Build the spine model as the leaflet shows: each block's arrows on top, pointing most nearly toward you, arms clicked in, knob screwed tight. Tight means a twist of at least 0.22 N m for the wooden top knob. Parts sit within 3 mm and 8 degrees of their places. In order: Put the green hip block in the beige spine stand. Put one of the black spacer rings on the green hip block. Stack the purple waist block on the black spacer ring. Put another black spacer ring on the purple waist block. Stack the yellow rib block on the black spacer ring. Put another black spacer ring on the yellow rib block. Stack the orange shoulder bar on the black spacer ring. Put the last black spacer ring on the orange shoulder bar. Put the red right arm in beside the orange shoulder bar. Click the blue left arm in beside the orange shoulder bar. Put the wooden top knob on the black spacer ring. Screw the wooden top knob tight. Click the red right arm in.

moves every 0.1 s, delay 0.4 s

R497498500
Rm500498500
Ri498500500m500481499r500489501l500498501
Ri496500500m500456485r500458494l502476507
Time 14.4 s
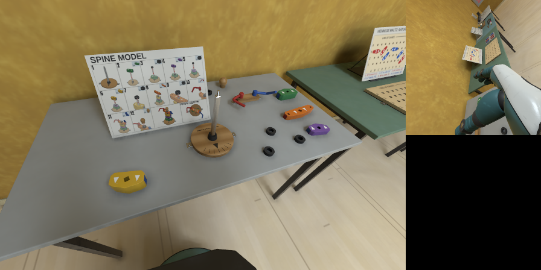C548 R585501300486510598598513513096t515488623i521606624m504606625r487607622l472604602e623531213

Ri495500500m502446462r502437467l506446496
Rm502461457r503451448l507440468
Ri498500500m502484471r502479458l505464455
Rl501490466
Rm500499494
Rm500500495r500500498l500502495
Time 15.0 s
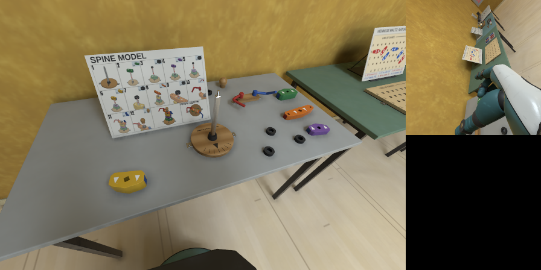C548 R585501300486510598598513513076t515488623i517605624m505552598r489548601l476560605e623531214

R497495499r500500498l500501497e502501505
R498491498r500500498l501500498e503496503
R498485498r500500498e503489502
R497479498501500500500e504482502
R497473498e502474497
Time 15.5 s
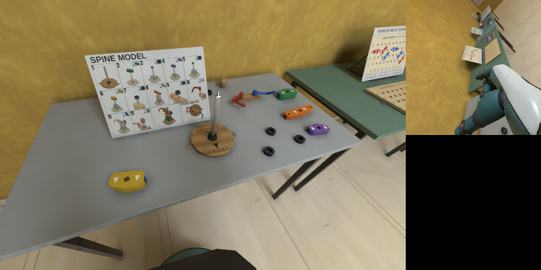C548 R585501300486510598598513513072t515488623i515606624m506544575r490539569l478539561e623531214

R497470499r500501499e498466489
R497471499e497466489
R496474500e501472496
R497476501e504475502
R497477502e504476502
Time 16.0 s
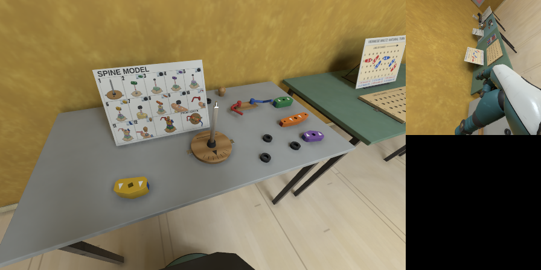C546 R584501304486509599598513513072t515488623i515606624m506544574r490539567l479539560e621532215

R497477501e502474499
R497477501e502475500
R496478500e504478502
R497477501e504477502
R497476502e502475501
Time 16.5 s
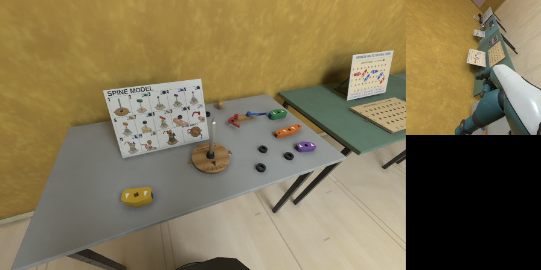C543 R582502310485509599598513513072t515488623i515606624m506544574r490540567l479539560e619528216

R497476502e502474500
R496477502e502476501
R496478502e503478503
R497478502e503478503
R497478502e503479503
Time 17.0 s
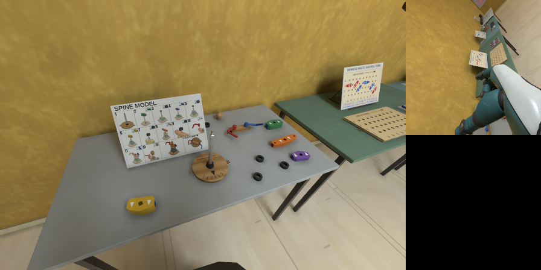C541 R581503315485509599598513514072t515488623i515606624m506544574r490540567l479539560e617526218

R497479502499500500500e503479503
R496479502e503479504
R496481502e507483509
R496485502e511492515
R497492502e509499513
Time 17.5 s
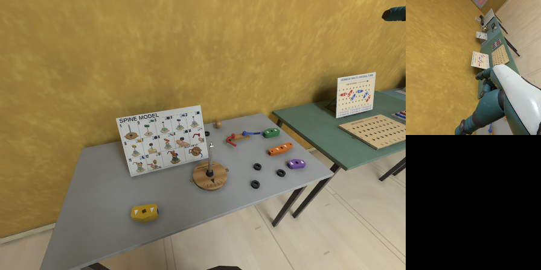C539 R580505319485509598598513514072t515488623i515606624m506544574r490540567l479539560e615523220

Re505503508
hold
hold
hold
hold
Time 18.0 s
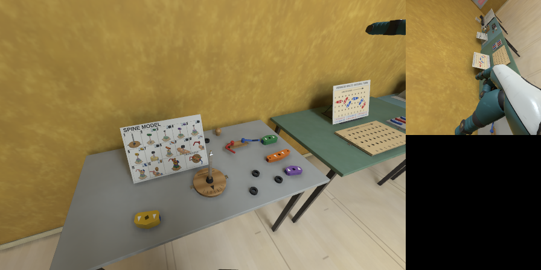C538 R579508321485510598598513513072t515488623i515606624m506544574r490540567l479539560e617524224

R497497502
R496498503499500501500
R494500506498499503500
R492503509497498507500
R490506514496496511500
R488510518495496515500
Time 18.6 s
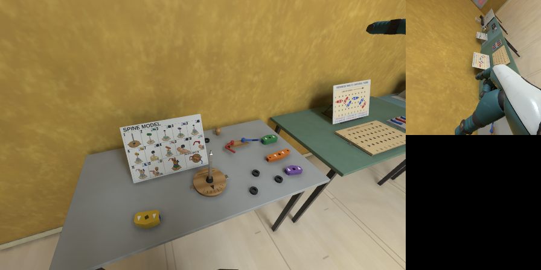C538 R579508321485510598598513513072t515488623i515606624m506544574r490540567l479539560e616524224

R486512521493496519500
R484514524492496523500
R482516526491497526500
R482518528490499529500
R482519529489501533500
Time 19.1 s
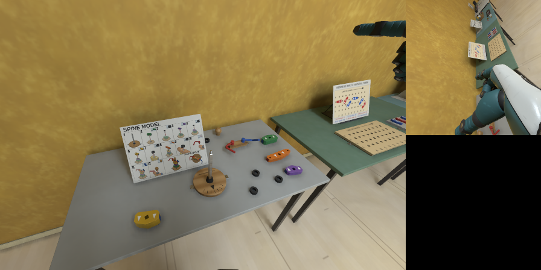C538 R576511326479513597595528516072t515488623i515606624m506544574r490540567l479539560e616521227

R483519530488503535500
R484520532488506537500
R486520534488509538500
R488520535487512539500
R492520535487515538500
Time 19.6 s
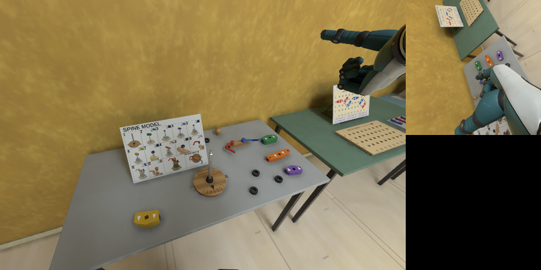C538 R569520339470515594570571511072t515488623i515606624m506544574r490540567l479539560e614514236

R495520535487517536500
R498520535488518535500
R502520534489519532500
R505520532490520530500
R507519530491520527500
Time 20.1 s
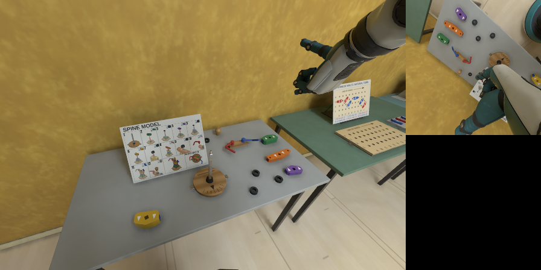C538 R563531355476517596510598485072t515488623i515606624m506544574r490540567l479539560e611510251

R508517527492519524500
R509515523493517520500
R509513519494515517500
R508511515496512513500
R506508511497509509500
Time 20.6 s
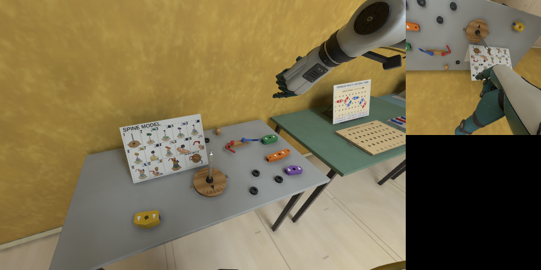C538 R566543372497529596450583474072t515488623i515606624m506544574r490540567l479539560e609511264

R503504506498505505500
hold
R499498499500501501500
hold
hold
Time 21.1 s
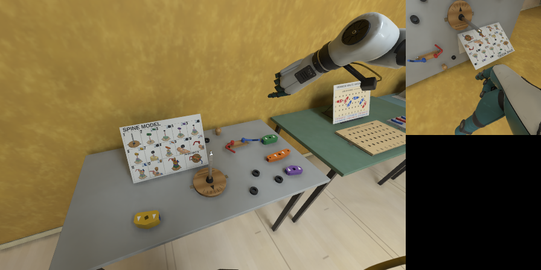C538 R571550382511539591424563482072t515488623i515606624m506544574r490540567l479539560e608514271

hold
hold
hold
R498497499
R497497499
hold
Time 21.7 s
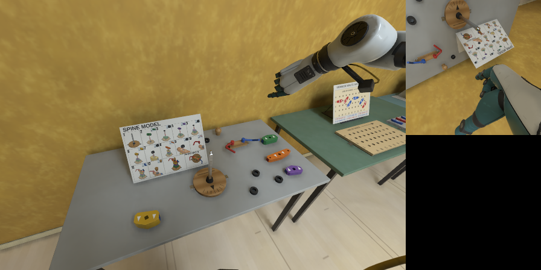C538 R572551382512541591422561483072t515488623i515606624m506544574r490540567l479539560e608514271

R498498499
R499498499
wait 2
R498499499501500501500
R496499500501501505500
R494500501501503510500
R493501503501504516500
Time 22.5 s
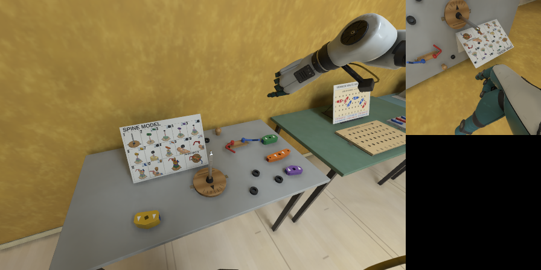C538 R571551382512541591422561483072t515488623i515606624m506544574r490540567l479539560e608514271

R492501504501506522500
R492501506501508527500
R492501507501510532500
R495502507500512536500
R499502508498514539500
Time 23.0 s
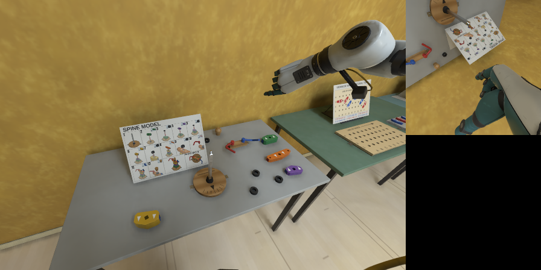C538 R569551383509541591413547488072t515488623i515606624m506544574r490540567l479539560e610517271

R503504508496516541500
R507509509493517543500
R511515509491518545500
R514521509489518545500
R514527507487518544500
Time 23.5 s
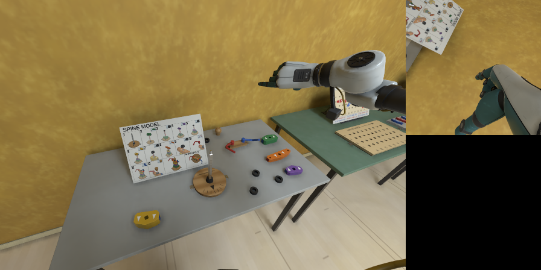C538 R567553387502546589401488508072t515488623i515606624m506544574r490540567l479539560e617534271

R512534505484517542500
R508538503482516540500
R504541501482514537500
R500542499482512533500
R496542497482510530500
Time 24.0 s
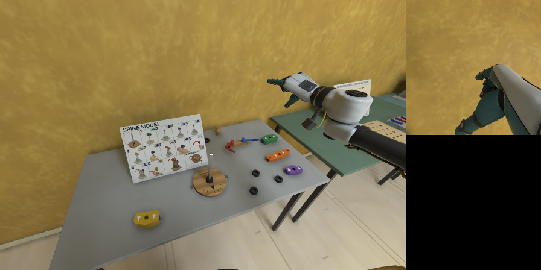C538 R573564391487559580444429543072t515488623i515606624m506544574r490540567l479539560e621560270

R493538496483508526500
R491533495485507522500
R491526495487505517500
R491520495490503512500
R494511497494501507500
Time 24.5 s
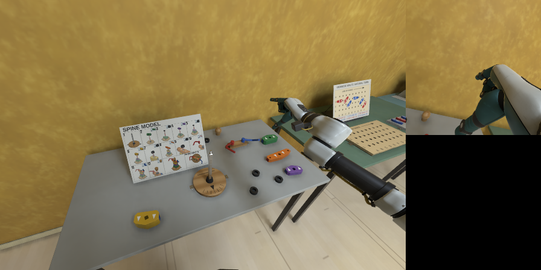C538 R574586391463567564502432573072t515488623i515606624m506544574r490540567l479539560e617583268

R497504498497501503500
hold
hold
hold
R501509497497500500500t500508502i500493502
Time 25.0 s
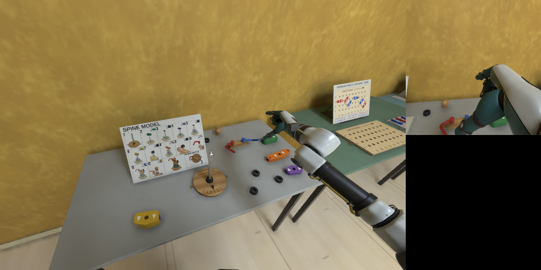C538 R570598389450567555522448583072t515488623i515606624m506544574r490540567l479539560e613594267

R503521495494501500500t500505501i500496501r500500499
R506534492490503501500t500521504i500479504m500500498r500500497l500501498
R508540491488503501500t500505500i500494500m500499500r500500499l500501500
R509545489486503501500m500500501r500500501
R509545489486503501500m500500501l500500501
R509547489486504501500t500506500i500493500r500501500
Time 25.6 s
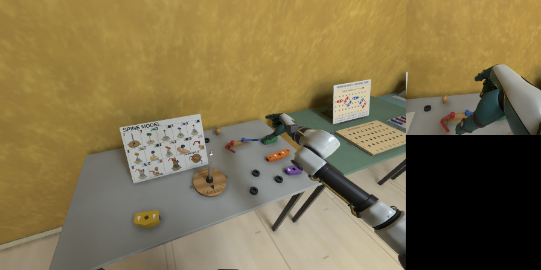C538 R571602388451570552523452585064t515493624i515601625m506544574r490540566l479539560e613594266

R510548489486504501500t499500500i500501500
R509546489486503501500t500499500i500502500
R509545490486503502500
R508539491488503501500r500499501
R507533492490503501500
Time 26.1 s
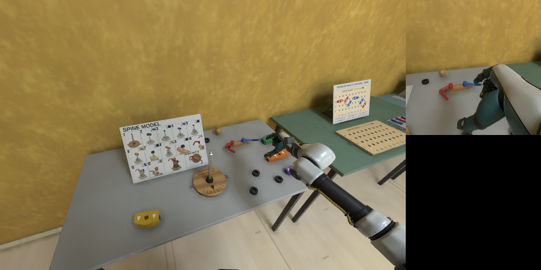C538 R576625382452579538529473592053t515500625i515592626m506543574r490540566l479540560e611600262

R505525494492502501500
R503518496494501501500
R501509497
R500502498
hold
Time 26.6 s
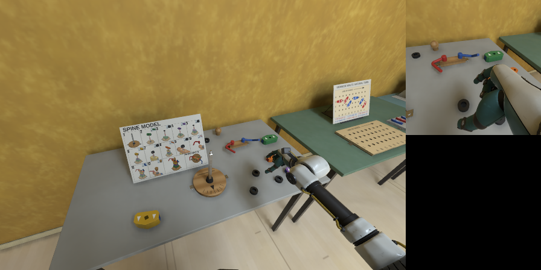C538 R580648377451584523534494594054t515500625i515594626m506544574r490540566l479539560e605608262

hold
hold
hold
B500497501
B501493503
B502487506
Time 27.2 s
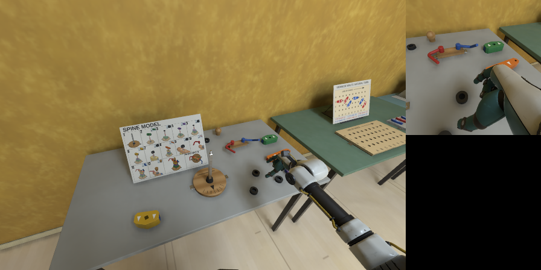C538 R582653376450585519535500594054t515500625i515594626m506544574r490540567l479539560e603610262

B502481508
B503476510
B504472511
B505467514
B505463516
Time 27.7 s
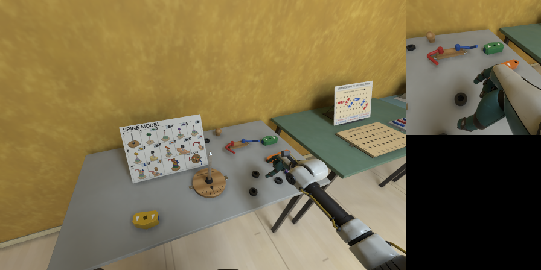C538 R582653376450585519535500594054t515500625i515594626m506544574r490540567l479539560e603610262

B506458517
B506455518
B506452520
B507450521
B508448522
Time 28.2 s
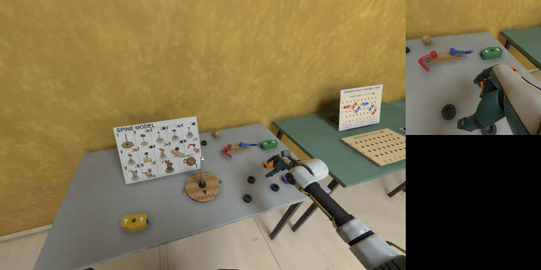C538 R582653376450585519535500594054t515500625i515594626m506544574r490540567l479539560e602610261

B508447522
B508445523
R499499500 B508445523
B507445523
B507446522
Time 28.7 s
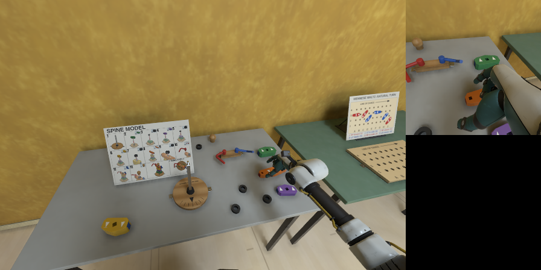C538 R582653376450585519535500594054t515500625i515594626m506544574r490540567l479539560e601610260

B507447522
B507449521
B507452521
B507454520
B506458518
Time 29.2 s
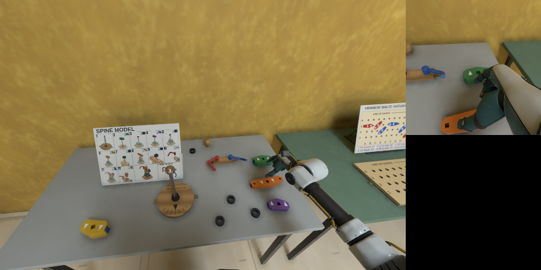C538 R581653376450585519535500594054t515500625i515594626m506544574r490540567l479539560e600610260

B505462516
B505466514
B504470512
B503474510
B503479509
